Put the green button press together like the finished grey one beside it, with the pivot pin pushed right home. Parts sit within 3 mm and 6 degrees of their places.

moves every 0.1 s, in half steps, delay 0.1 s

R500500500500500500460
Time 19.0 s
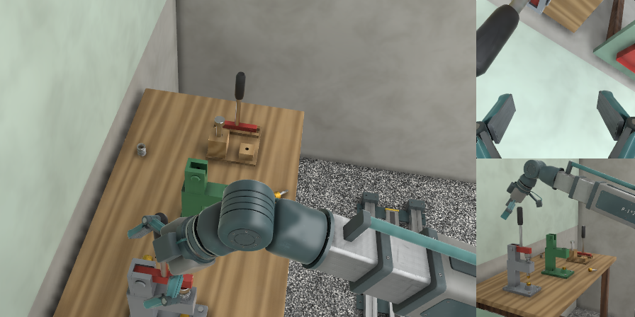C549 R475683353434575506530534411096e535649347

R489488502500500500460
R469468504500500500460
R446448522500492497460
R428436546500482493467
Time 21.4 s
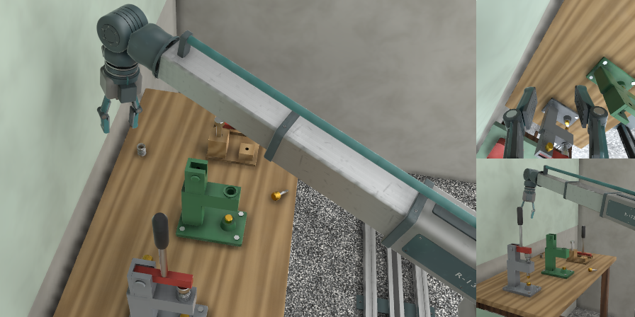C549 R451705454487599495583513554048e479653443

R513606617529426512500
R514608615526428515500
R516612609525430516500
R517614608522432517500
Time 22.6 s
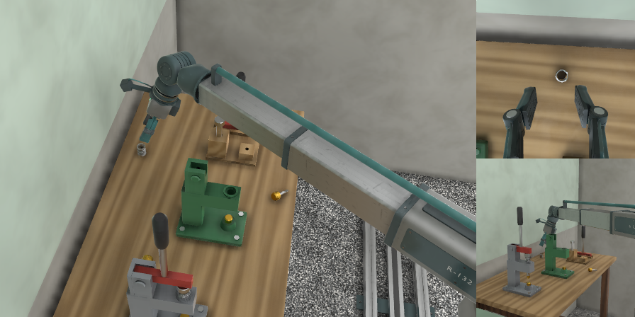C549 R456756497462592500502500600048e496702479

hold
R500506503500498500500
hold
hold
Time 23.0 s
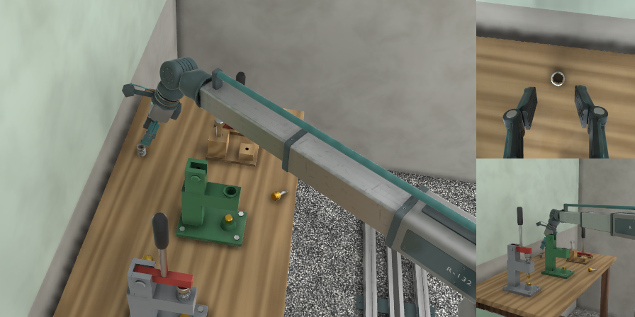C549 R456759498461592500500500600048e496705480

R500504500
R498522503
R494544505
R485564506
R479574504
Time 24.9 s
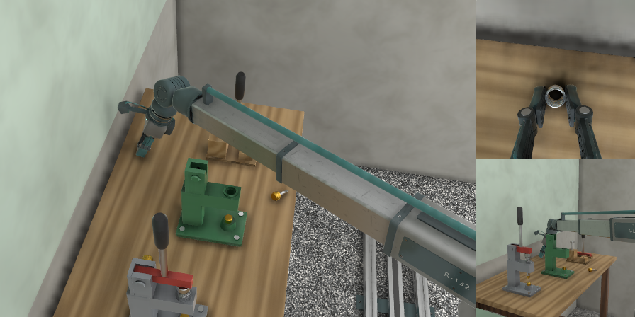C549 R451775499461592500500500600023e492719482

hold
R501494498
R501472498500500500504
R506442495
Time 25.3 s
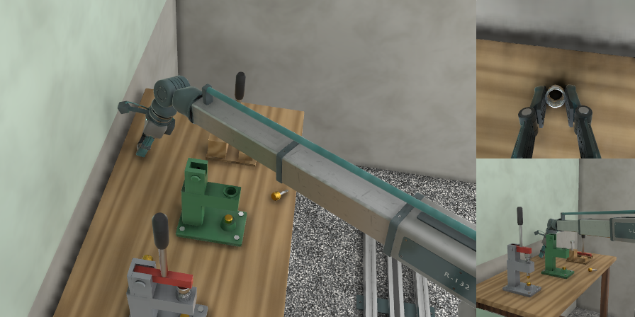C549 R452774498461592500500500600023e492718481

R519410484500504500500
R536388469500508500500
R551376456500512500500
R562374444500514500500
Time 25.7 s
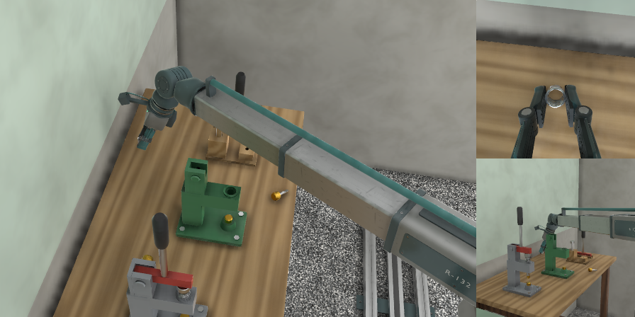C549 R455761496461592501502500600023e496704477

R569378437500516500500
R575382433500516500500
R577386430500518500500
R579390427500518500500
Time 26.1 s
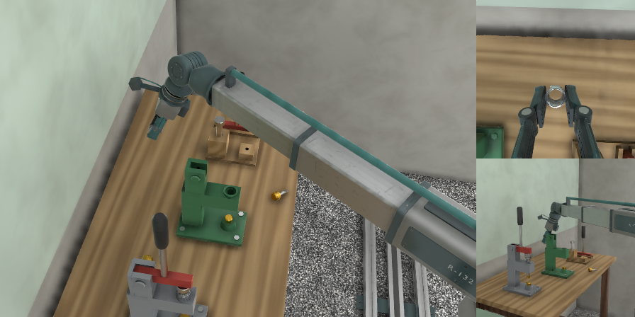C549 R465742487461592504510500599023e507688465

R583396425500520500500
R586398422500520500500
R589404417500520500500
R593408415498520499500
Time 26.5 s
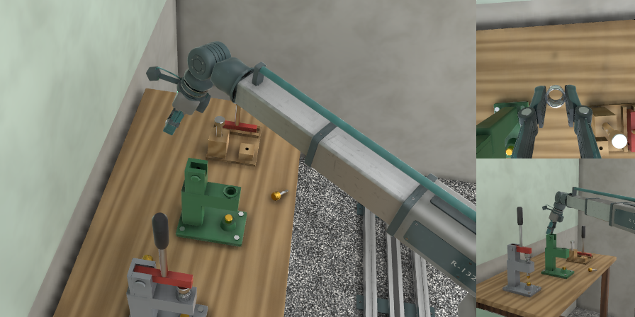C549 R478726475462592509521499598023e520674451

R596416412498520499500
R598424409500520500500
R602440404500518500500
R604456401500518500500
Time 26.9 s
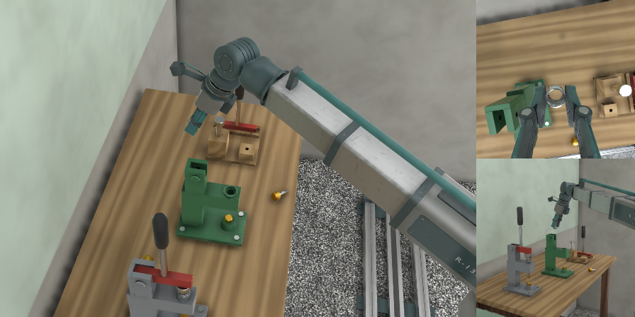C549 R493712461463592512531500595023e534663436

R604486398500518500500
R600518400498518499500
R581558411500516500500
R558588429500514500500
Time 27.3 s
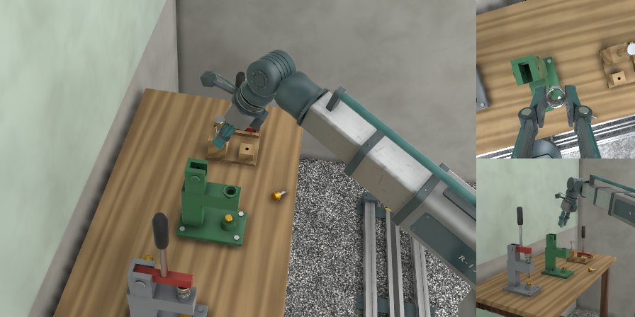C549 R509710446464592516540500592023e549664419

R532598454500510500500
R512590474498508499500
R498568489
R494548495
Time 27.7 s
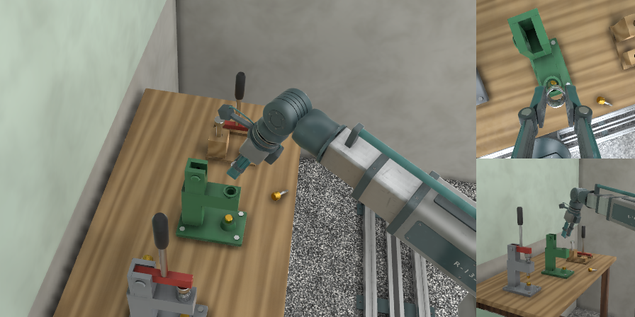C549 R514724438465592518545500589023e553676412

R493530500
R496518499
hold
hold
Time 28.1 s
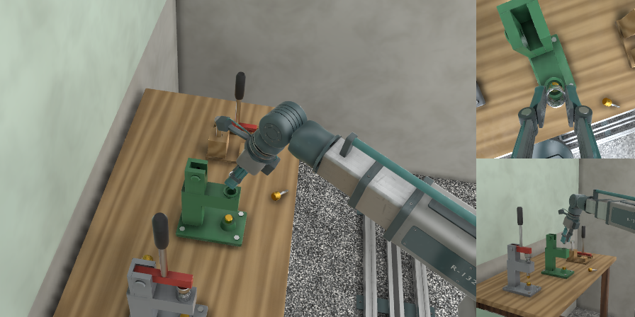C549 R513730438466592518546500589023e552679412

hold
hold
R497514500
R493526500
R493536500
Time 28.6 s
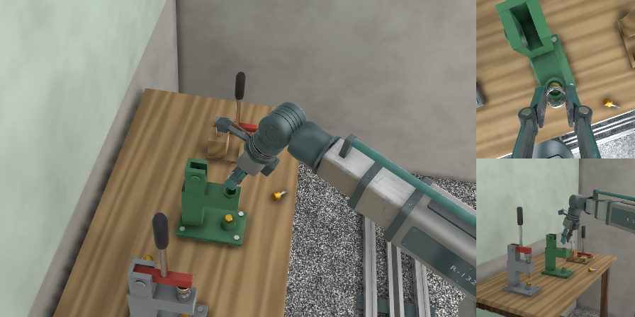C549 R513731438466592518546500589023e552681412

R496536499
R498530499
R500522500
R500514500
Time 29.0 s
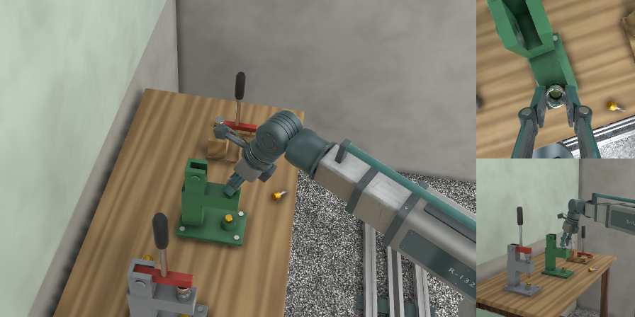C549 R512736438466592518546500589023e551685412

hold
hold
hold
R500500500500500500531
hold
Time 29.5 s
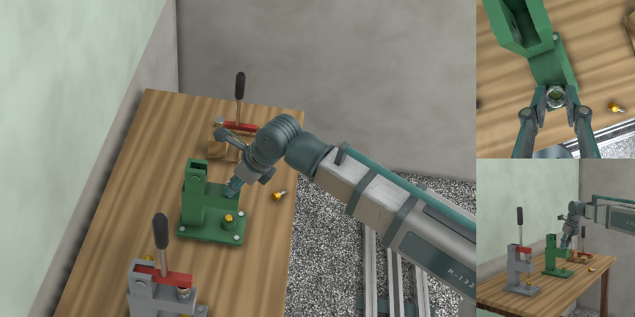C549 R512737438466592518546500589023e551685412

hold
hold
hold
hold
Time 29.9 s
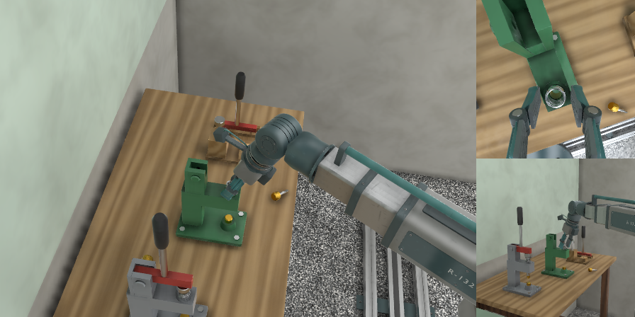C549 R512737438466592518546500589051e551685412

R502498501
R510478497
R517456498
R519438514500502500500
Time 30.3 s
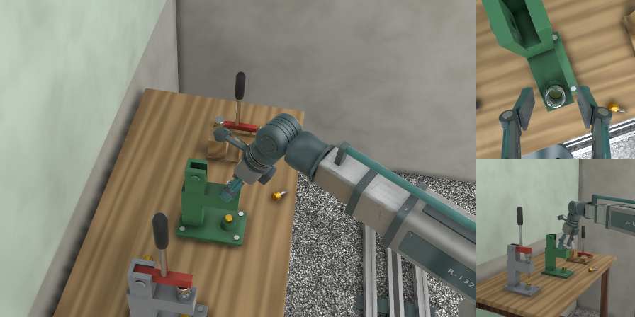C549 R513736438466592518546500589054e552683412

R518434543500506500500
R509448582498508499500
R501464613498510496500
R492482634498512496500
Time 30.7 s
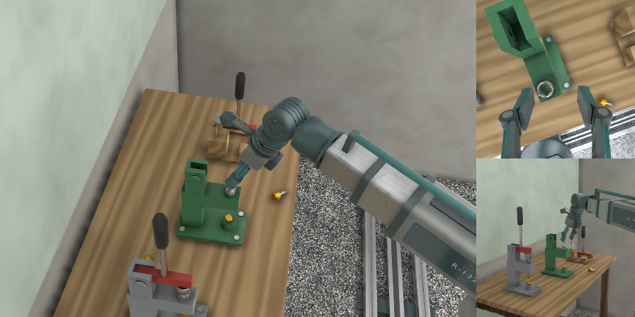C549 R515726445466592518548500588054e552676420

R486494642498514496500
R484504645498516496500
R483512647498516496500
R478520646498516496500
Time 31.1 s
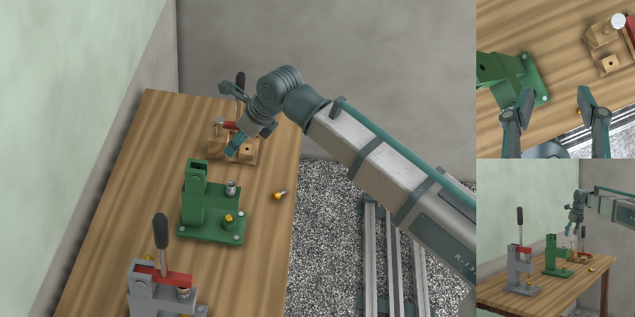C549 R513725466470593519554500584054e547675440

R478528643498514496500
R475540636498514496500
R475550624498512496500
R476556599
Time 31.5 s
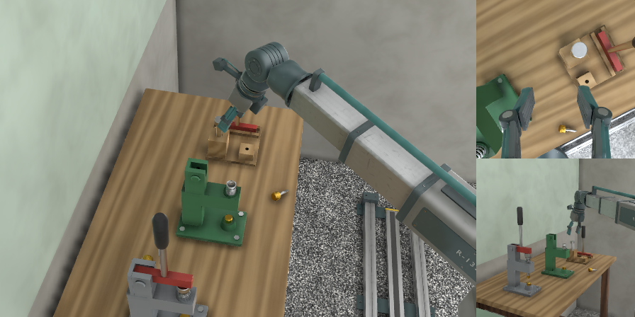C549 R510730488473594520561500580054e540679460

R480556570500506497500
R487540538
R492522517
hold
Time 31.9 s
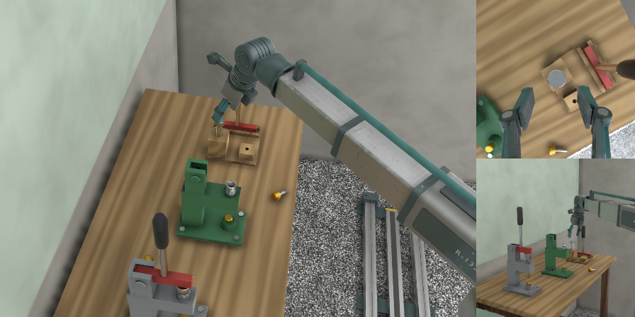C549 R507738499475595520563500578054e536685468

hold
hold
hold
R494524505
R488546509
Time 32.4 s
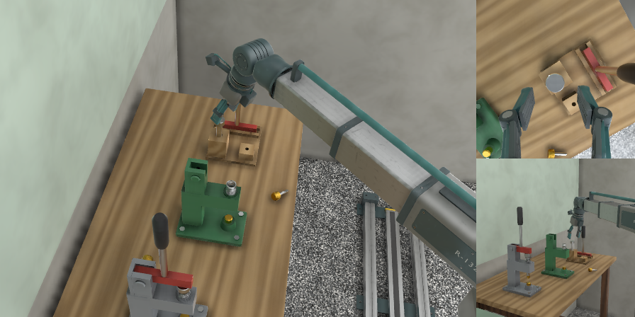C549 R506738499475595520563500577054e536685468

R483562512
R483560512
R488542509
hold
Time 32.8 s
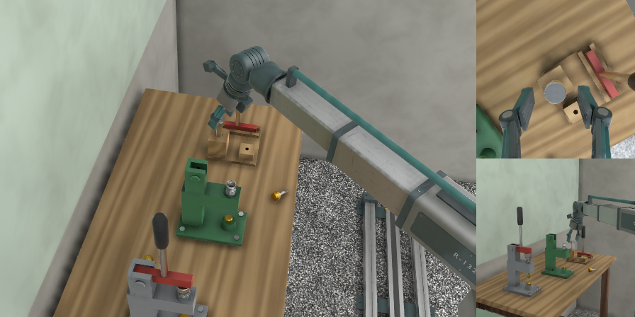C549 R504747501475595520563500577054e534693470

hold
R500504500
hold
hold
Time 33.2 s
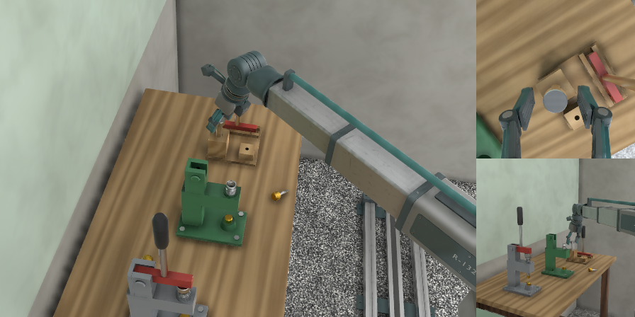C549 R504749501475595520563500577054e534694471

R500500500500500500460
R500500500500500500460
R500500500500500500460
R500500500500500500460
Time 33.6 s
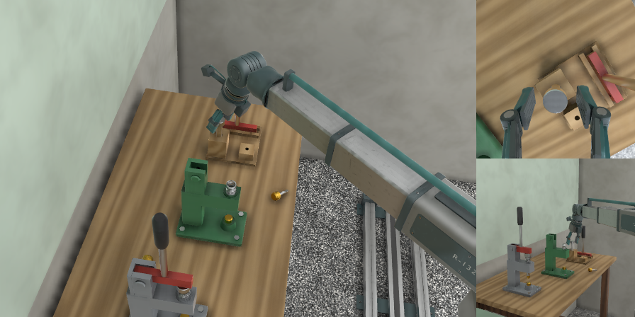C549 R504749501475595520563500577042e534694471

R500500500500500500464
hold
hold
hold
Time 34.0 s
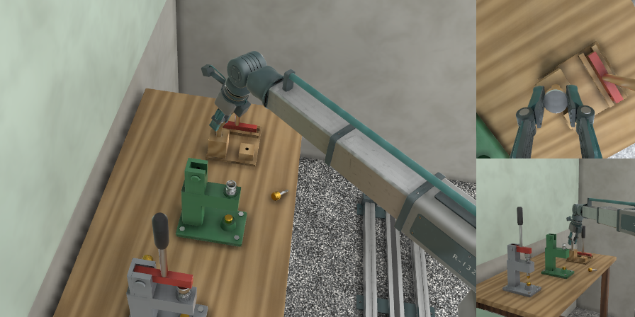C549 R504749501475595521563500577026e534694471

R500494500
R500470500
R500440500
R500404500
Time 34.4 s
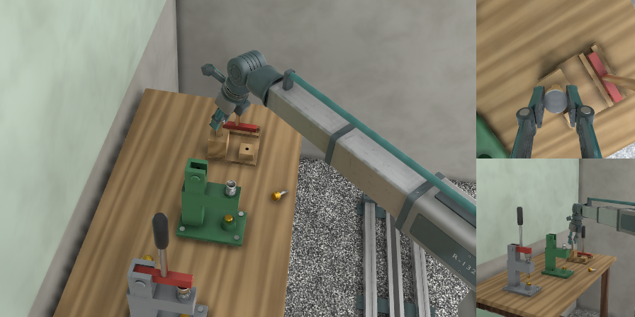C549 R504746501475595520563500577026e534692471

R501380496
R502380484
R505390464
R507402433
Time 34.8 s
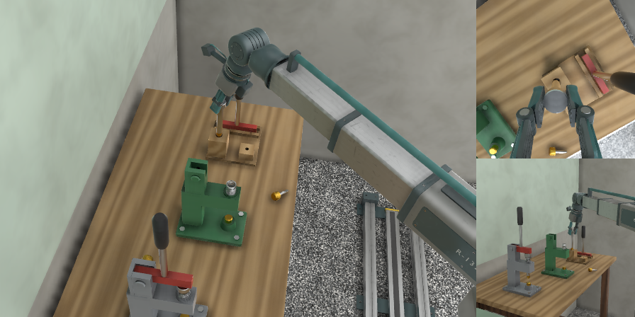C549 R504728500475595520563500577026e534676469

R512412404
R515418379500498500500
R517422368
R517428360500496500500
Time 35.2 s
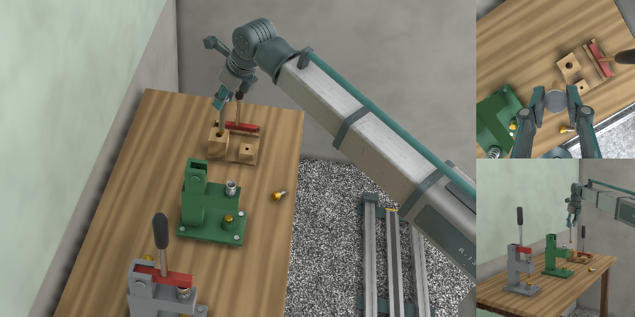C549 R506715483475595520563500578026e537665454

R518430359
R518436356
R518440356499498502500
R516446355499498502500
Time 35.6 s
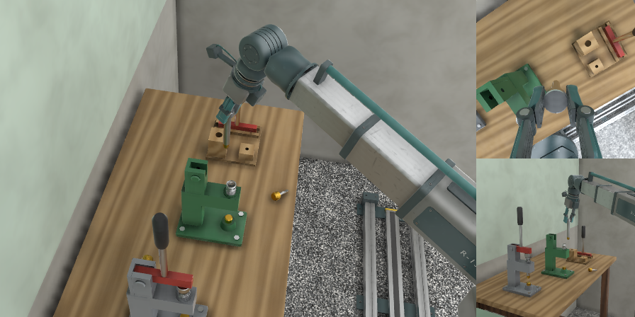C549 R508705462475595520562500579026e541657433

R517454360
R514472381500498500500
R512494407
R507512443
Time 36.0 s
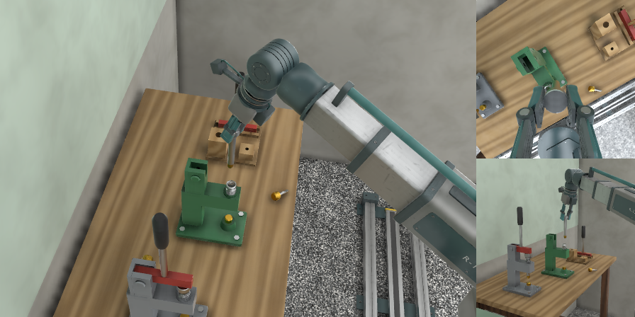C549 R511700442474595520561500579026e544653416

R504520471
R501520488
R500514497
R500508500
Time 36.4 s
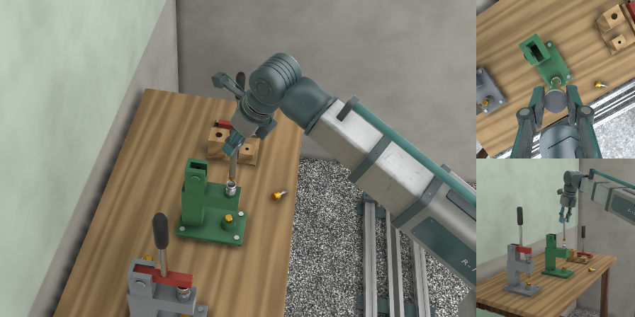C549 R511703438474595520561500579026e545655412

R500504500
hold
hold
hold
R501512498
